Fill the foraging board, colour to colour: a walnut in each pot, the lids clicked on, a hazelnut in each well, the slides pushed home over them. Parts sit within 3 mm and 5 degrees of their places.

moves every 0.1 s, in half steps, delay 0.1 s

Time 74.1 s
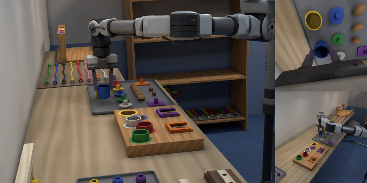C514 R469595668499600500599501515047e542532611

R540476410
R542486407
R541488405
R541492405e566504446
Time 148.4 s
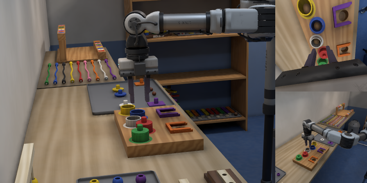C514 R500586588500600500599500514034e590530582

R482512605500498500500
R480512605
R481512603
R482512605
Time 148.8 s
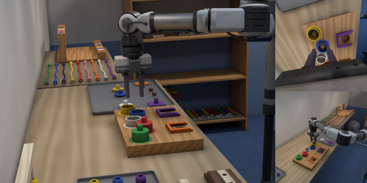C514 R496588610500600500599500515034e582529584

R482512605
R481514603
R482518602
R482522602
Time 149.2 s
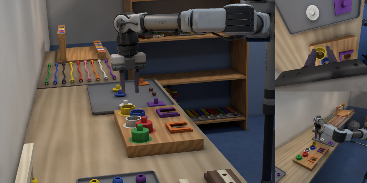C514 R493591632500600500599500515034e570530589

R483528597
R484532590
R489534567
R491534543
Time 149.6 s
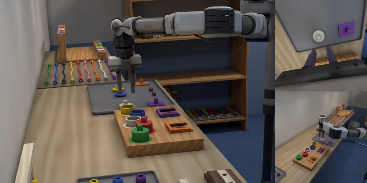C514 R489597652500600500599500515034e559532596

R496522520
hold
hold
hold
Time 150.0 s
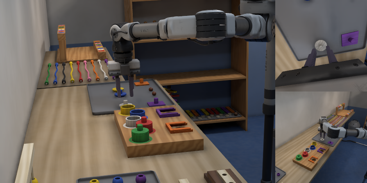C514 R489601656500600500599500515034e557533597

R500500500
R500504500
R500518500e500516497
R497534500
R497536500
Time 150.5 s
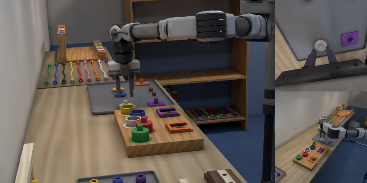C514 R489603656500600500599500515034e557536597

R500526500
R500514500
hold
R500500500
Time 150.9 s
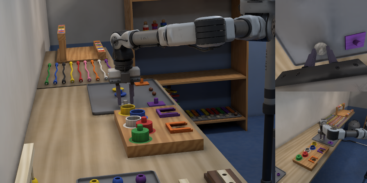C514 R488608656500600500599500515034e556538597

hold
hold
hold
R500500500500500500474
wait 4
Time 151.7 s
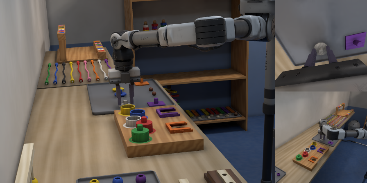C514 R488608656500600500599500515020e556538597

hold
hold
hold
R500486500
R500462497
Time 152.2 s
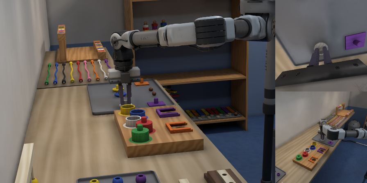C514 R488608656500600500599500515015e556537597

R503440479
R507430447
R509436417
R511448403
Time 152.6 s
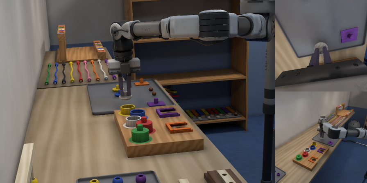C514 R489596648500600500599500515015e563531593

R512462396
R510472392
R512484390
R513492389
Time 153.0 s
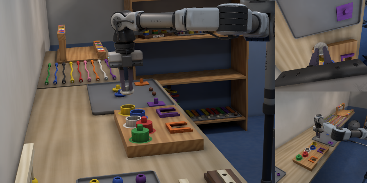C514 R491588626500600500599500515015e575529587

R513498389
R513500389
R512502390
R512502393
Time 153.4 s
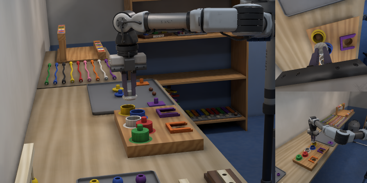C514 R494588602500600500599500515015e584530584

R510506407
R507512432
R503514457
R503508481
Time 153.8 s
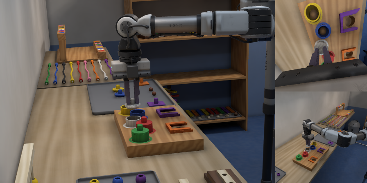C514 R496589585500600500599500515015e587532582

R501502496
hold
hold
R499516501
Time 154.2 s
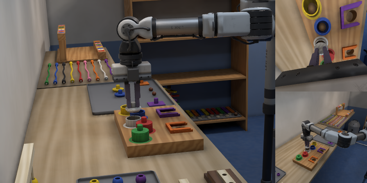C514 R496590583500600500599500515015e587532582

R499530501500502500500
R500532500
R499526499
R500522500
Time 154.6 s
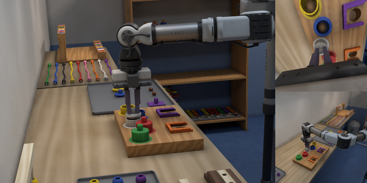C514 R496596583500600500599500514015e587535582

R500520500
R500522500
R500526500
R500528500
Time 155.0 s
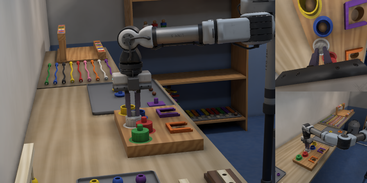C514 R496597583499600500599501514015e587536582

R500522500
R500514500
R500504500
R500502500
hold
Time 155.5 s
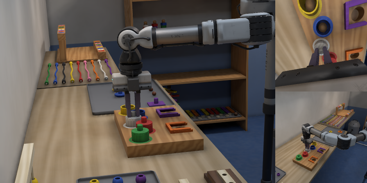C514 R496597583500600500599500514015e587535582

hold
R500502500501500499518
hold
hold
hold
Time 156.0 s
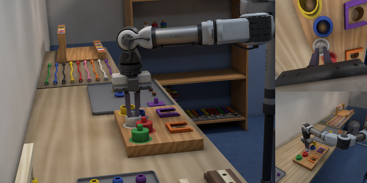C514 R496597583500600501599500514015e586535582

hold
hold
hold
hold
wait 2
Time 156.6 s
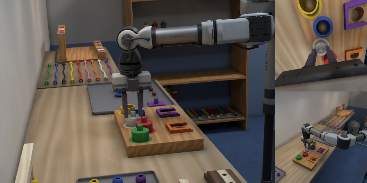C514 R496597583500600501599500514033e586535582

R500488500
R500464500
R498446517
R494442546
R489458576
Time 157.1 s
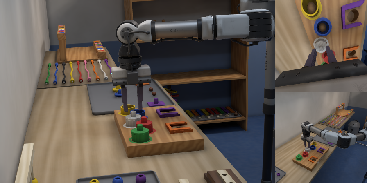C514 R496589586500600501599500514033e586530583

R487484596e479492508
R487504606e474502509
R488512607500498500500e465500512
R487512606e464502514
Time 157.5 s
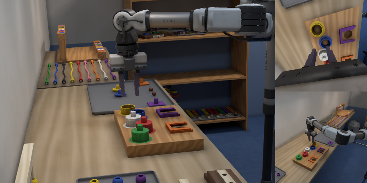C514 R493586606500600500599500514033e580529585

R487512606
R485514607
R487514606
R487512606
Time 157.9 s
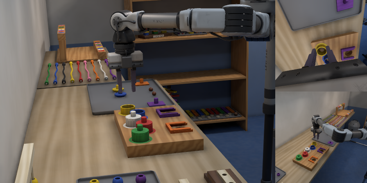C514 R490589629500600500599500515033e570530589

R487512606
R485512607
R487512606
R487514606
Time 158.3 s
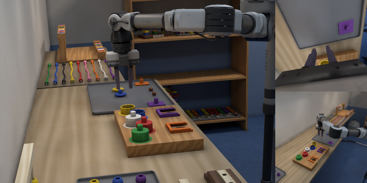C514 R488592651501600500599499515033e557530597

R487514606
R487512606500500503500
R487512606
R488514604
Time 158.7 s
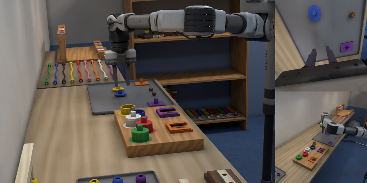C514 R485594674500600500599500515033e545530609

R488516601
R488522586
R492528560
R496524534
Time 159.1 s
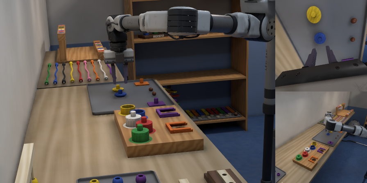C514 R483598694500600500599500515033e535533621

R499512513
R500502503
hold
hold
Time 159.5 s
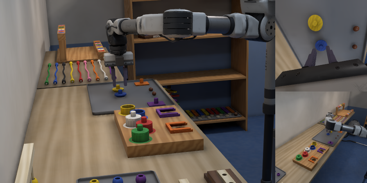C514 R482601696500600500599500515033e534534622

R500518500
R501536499
R501538499
R499528499
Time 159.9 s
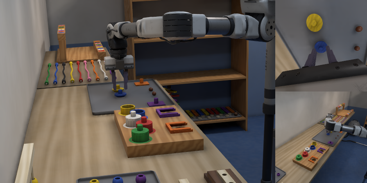C514 R482606696500600500599500515033e534536622

R500514500
hold
R500500500
hold
R500500500500500500475
hold
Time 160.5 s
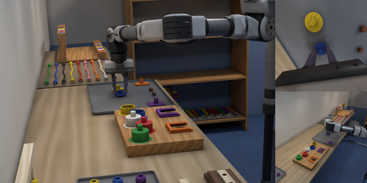C514 R482608696500600500599500515033e534537622

hold
hold
hold
hold
R500496500
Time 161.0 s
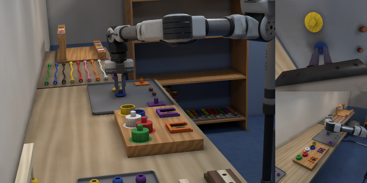C514 R482608696500600500599500515015e534537622

R500474497
R501450490
R507442458
R514448424
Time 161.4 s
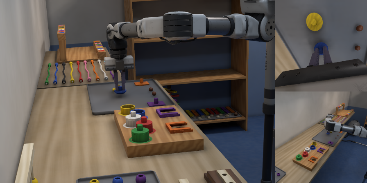C514 R483601695499600500599500515015e536533619

R517462400
R519476394
R519482394500500497500
R519484391
